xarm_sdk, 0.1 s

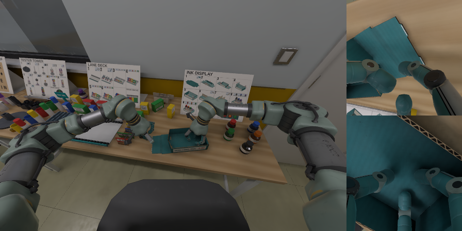R 483 -113 860, -2 17 -99, 13 -98 -17, 29, tips 0 -23 146, 19 12 147, -19 12 147. L 460 122 901, 3 -33 -94, -10 94 -33, 9, tips 0 0 146, 16 -10 108, -16 -10 109. Base. Head 0 44. Camera 104 1 1413, 72 0 -69, 0 -100 0
right.set_servo_cartesian([482.8, -113.5, 860.2, -170.4, -0.3, 7.6])
right.set_gripper_position(176)
right.move_thumb(0.0, -22.8, 146.3)
right.move_index(19.4, 11.9, 146.9)
right.move_middle(-19.0, 11.9, 146.9)
left.set_servo_cartesian([460.5, 121.7, 900.9, -160.7, 0.0, -174.2])
left.set_gripper_position(56)
left.move_thumb(0.0, 0.0, 146.4)
left.move_index(16.4, -9.7, 108.4)
left.move_middle(-16.2, -9.7, 108.7)
base.move(0.0, 0.0, 0.0)
head.move(0.1, 43.8)

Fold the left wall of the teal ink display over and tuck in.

right.set_servo_cartesian([481.9, -113.7, 845.0, -169.9, -0.2, 7.6])
right.set_gripper_position(292)
right.move_thumb(0.0, -22.4, 146.6)
right.move_index(32.5, 19.5, 150.8)
right.move_middle(-32.0, 16.9, 150.9)
left.set_servo_cartesian([458.4, 138.5, 874.9, -156.1, 0.0, -174.2])
left.move_index(16.4, -9.8, 108.4)
left.move_middle(-16.3, -9.8, 108.6)
base.move(-0.1, 0.0, 0.0)
